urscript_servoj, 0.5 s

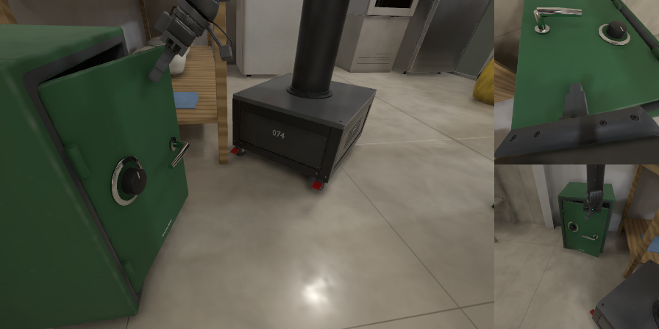R joints -15 82 -18 91 44 -22 17, 678 -91 474, 48 -42 -77, 70 71 5, 0. Camera 980 365 605, -67 -47 -57, -59 81 3
servoj([-0.2654, 1.4333, -0.3103, 1.5941, 0.7625, -0.3785, 0.3045])
rq_move(255)

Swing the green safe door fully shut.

servoj([-0.0698, 1.4544, -0.2198, 1.5117, 0.5366, -0.5107, 0.4088])
